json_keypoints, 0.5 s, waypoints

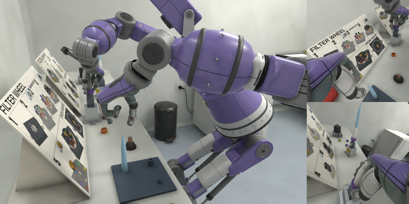R 527 -39 142, 30 -12 -95, -39 -92 -1, 34, tips 14 22 124, 24 70 125, 6 72 125, -10 43 56. L 376 355 178, -5 -19 -98, -97 26 0, 23, tips 15 -21 124, 15 -73 125, 6 -43 74, -10 -40 66. Base. Camera 335 871 423, -8 -93 -36, -100 9 0
{"right": {"points": [491.8, -25.3, 255.8, 537.8, -14.6, 142.3, 517.0, -64.2, 141.9], "thumb": [14.0, 22.4, 124.3], "index": [24.5, 69.9, 125.0], "middle": [6.4, 72.4, 125.0], "ring": [-10.2, 43.3, 55.6]}, "left": {"points": [381.6, 377.0, 295.5, 355.3, 360.2, 177.7, 396.5, 349.1, 177.8], "thumb": [15.3, -20.6, 124.2], "index": [15.2, -73.3, 125.3], "middle": [6.0, -43.3, 74.1], "ring": [-10.1, -40.0, 65.7]}, "base": [0.0, 0.0, 0.000]}

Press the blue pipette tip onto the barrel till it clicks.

{"right": {"points": [491.8, -25.3, 255.8, 540.0, -9.8, 142.3, 515.0, -69.1, 141.8], "thumb": [14.3, 16.8, 124.5], "index": [23.5, 76.6, 125.1], "middle": [6.3, 76.4, 125.1], "ring": [-10.2, 40.8, 64.7]}, "left": {"thumb": [15.4, -20.4, 124.2], "index": [15.1, -72.3, 125.3], "middle": [5.8, -44.0, 74.1], "ring": [-10.4, -40.2, 65.2]}, "base": [-0.1, -0.1, 0.000]}
